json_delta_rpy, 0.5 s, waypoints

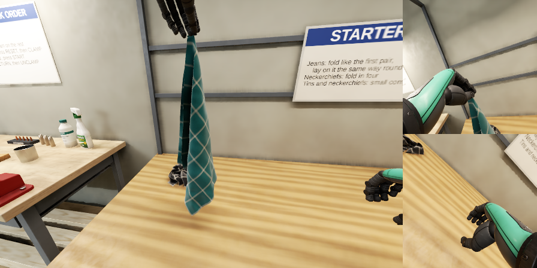R 503 -370 1017, 8 1 -100, 99 8 8, 45, tips 15 17 124, 21 77 125, 4 77 125, -13 77 122, -28 80 109. L 565 102 1433, 67 -16 -72, -73 -31 -61, 0, tips 15 -47 124, 23 -52 126, 4 -45 124, -13 -47 122, -27 -49 110. Base. Head 10 12. Camera 160 16 1317, 92 17 -35, 17 -99 -3

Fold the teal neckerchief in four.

{"right": {"position": {"x": 0.0, "y": -0.1, "z": 0.0}, "thumb": {"thumb_x": 0.1, "thumb_y": -0.3, "thumb_z": 0.0}, "index": {"index_x": 0.0, "index_y": 0.3, "index_z": 0.0}, "middle": {"middle_x": 0.0, "middle_y": 0.1, "middle_z": 0.0}, "ring": {"ring_x": 0.0, "ring_y": 0.2, "ring_z": 0.0}, "little": {"little_x": 0.0, "little_y": 0.2, "little_z": 0.0}}, "left": {"position": {"x": -1.6, "y": -19.2, "z": 1.3}, "rotation": {"roll": -13.9, "pitch": 4.4, "yaw": 8.5}, "thumb": {"thumb_x": 3.2, "thumb_y": -19.1, "thumb_z": -9.0}, "index": {"index_x": -2.6, "index_y": 13.8, "index_z": -5.6}, "middle": {"middle_x": 0.2, "middle_y": 2.4, "middle_z": -1.2}, "ring": {"ring_x": 0.0, "ring_y": -0.6, "ring_z": 0.0}, "little": {"little_x": 0.0, "little_y": 0.1, "little_z": 0.0}}}
